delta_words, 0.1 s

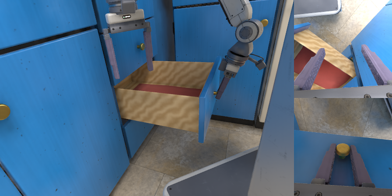R 244 357 628, -26 95 15, -43 2 -90, 30. L -54 155 443, 0 100 0, -94 0 -33, 80. Camera 742, -6 48 88, 99 12 0

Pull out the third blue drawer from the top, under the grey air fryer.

R right 44 down 2 near 23 tipnear 1 tipright 2 close 29 L right 0
